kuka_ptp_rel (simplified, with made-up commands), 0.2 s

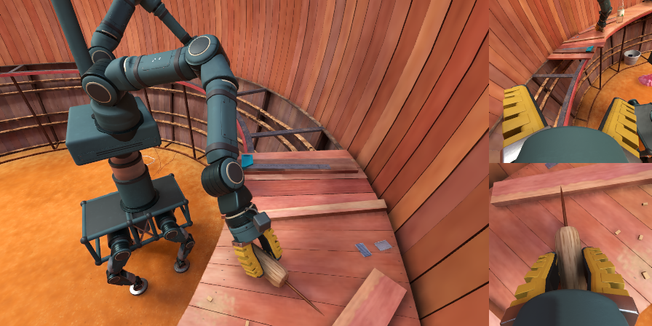R joints 34 61 -72 88 115 34 106, 232 -832 42, 14 -62 -77, -98 -21 0, 33. L joints 10 31 -2 109 59 66 17, 528 101 238, 6 -94 -32, -91 9 -41, 87. Torso joints 152. Camera 58 -1041 479, 42 70 -57, 86 -51 0

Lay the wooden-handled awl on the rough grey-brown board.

R: PTP_REL {A1 -2.13, A2 -1.71, A3 -1.65, A4 1.34, A5 -2.70, A6 0.17, A7 1.98}
R: GRIP(22.8)
L: PTP_REL {A1 -0.06, A2 -0.08, A3 0.02, A4 0.03, A5 0.00, A6 -0.03, A7 0.08}
